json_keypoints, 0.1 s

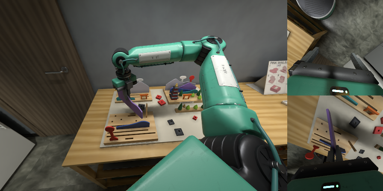R 510 -203 223, -3 0 -100, 12 -99 0, 6. L 432 364 255, 0 0 -100, 0 100 0, 110. Base. Head -34 39. Camera 125 -48 565, 64 -44 -63, -57 -82 0
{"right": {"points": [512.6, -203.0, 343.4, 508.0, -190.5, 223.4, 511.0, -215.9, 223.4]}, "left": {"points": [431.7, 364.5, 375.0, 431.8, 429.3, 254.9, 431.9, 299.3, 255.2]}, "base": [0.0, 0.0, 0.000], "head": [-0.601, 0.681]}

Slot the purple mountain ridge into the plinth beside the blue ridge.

{"right": {"points": [492.5, -185.1, 338.4, 485.2, -176.5, 218.5, 492.6, -195.5, 218.4]}, "left": {"points": [431.5, 364.5, 375.0, 431.7, 429.2, 254.8, 431.8, 299.2, 255.2]}, "base": [-0.2, -0.1, 0.000]}
